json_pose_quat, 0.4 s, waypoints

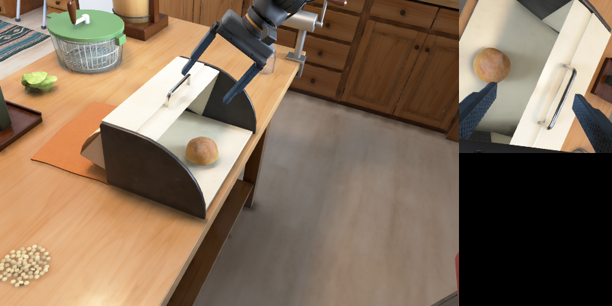R 668 -312 228, 48 24 -84, 80 28 54, 110. Camera 367 453 702, 22 -74 -64, -93 -36 10
{"arm": {"position": [0.668, -0.312, 0.228], "rotation": [0.135, 0.548, 0.788, 0.246], "gripper": 0.110}}

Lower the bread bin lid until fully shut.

{"arm": {"position": [0.702, -0.317, 0.259], "rotation": [0.115, 0.644, 0.698, 0.292]}}
